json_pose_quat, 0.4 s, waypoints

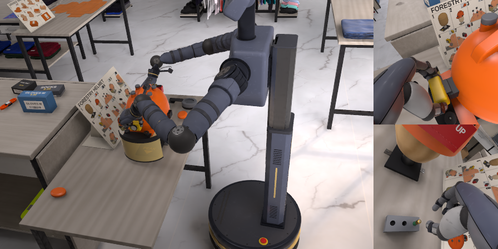R 602 -133 111, 3 7 -100, 21 97 7, 11, tips 15 28 124, 16 65 125, 6 44 75, -10 40 66, -21 39 59. L 513 245 236, 0 -37 -93, -100 -4 1, 47, tips 14 -17 124, 23 -79 125, 5 -79 125, -10 -43 56, -22 -42 51. Base. Camera -190 1424 1163, 29 -76 -58, -95 -30 -9
{"right": {"position": [0.602, -0.133, 0.111], "rotation": [0.010, 0.108, 0.993, 0.035], "gripper": 0.011, "thumb": [0.015, 0.028, 0.124], "index": [0.016, 0.065, 0.125], "middle": [0.006, 0.044, 0.075], "ring": [-0.010, 0.040, 0.066], "little": [-0.021, 0.039, 0.059]}, "left": {"position": [0.513, 0.245, 0.236], "rotation": [0.135, 0.710, -0.679, 0.132], "gripper": 0.047, "thumb": [0.014, -0.017, 0.124], "index": [0.023, -0.079, 0.125], "middle": [0.005, -0.079, 0.125], "ring": [-0.010, -0.043, 0.056], "little": [-0.022, -0.042, 0.051]}, "base": [0.000, 0.000, 0.000]}

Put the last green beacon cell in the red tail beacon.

{"right": {"position": [0.601, -0.134, 0.049], "rotation": [0.013, 0.119, 0.992, 0.033], "gripper": 0.012, "thumb": [0.016, 0.027, 0.124], "index": [0.015, 0.065, 0.125], "middle": [0.007, 0.044, 0.074], "ring": [-0.010, 0.040, 0.065]}, "left": {"position": [0.513, 0.246, 0.236], "gripper": 0.032, "thumb": [0.019, -0.063, 0.107], "index": [0.022, -0.055, 0.120], "middle": [0.005, -0.054, 0.117]}}
